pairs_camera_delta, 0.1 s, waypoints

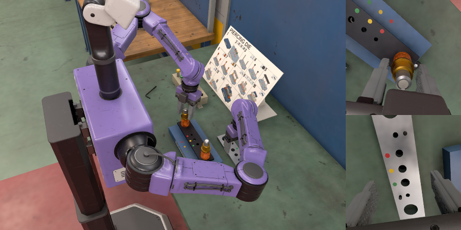R 261 127 1294, 1 70 72, -93 27 -25, 80. L 53 -7 1333, -11 80 60, -80 -43 42, 44. Base. Camera 1077, -1 -70 -71

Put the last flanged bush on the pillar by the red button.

R: position x=+0 y=+12 z=+12 | L: position x=+0 y=+0 z=+0 rotation rx=+0.1 ry=+0.1 rz=-0.1 grip=-5 | base forward=+0 left=+0 turn_left=+0.1
